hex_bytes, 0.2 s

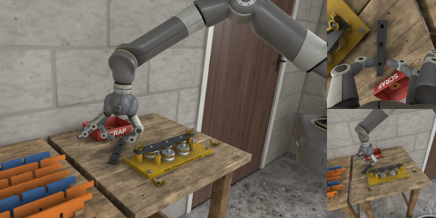R -128 396 854, -5 100 0, -100 -5 4, 25, tips 0 -26 158, 30 122 159, 0 23 160, -30 124 158. Base. Camera 436, 2 30 95, 100 -7 0

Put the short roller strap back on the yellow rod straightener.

8007FD856800800800D45800800800800800800800800800800800800800800800
